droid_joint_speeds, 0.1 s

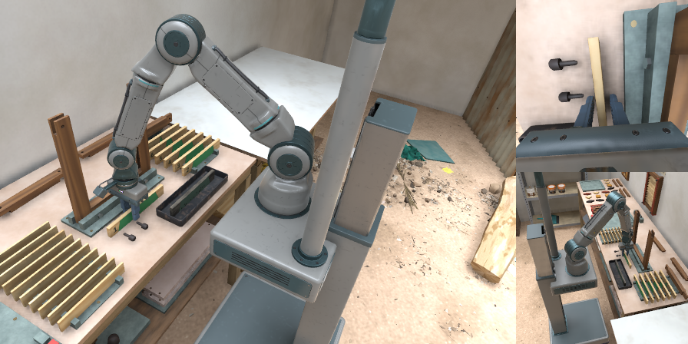R joints -16 44 9 116 -17 22 -51, 471 180 20, 0 0 -100, 100 -1 0, 26. Torso joints 536. Base. Camera -168 770 827, 30 -74 -60, -89 -45 10

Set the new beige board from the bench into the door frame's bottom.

[0.01, -0.01, 0.01, 0.00, 0.00, 0.00, -0.01, 1.00, 0.000, 0.000, 0.000, 0.00]
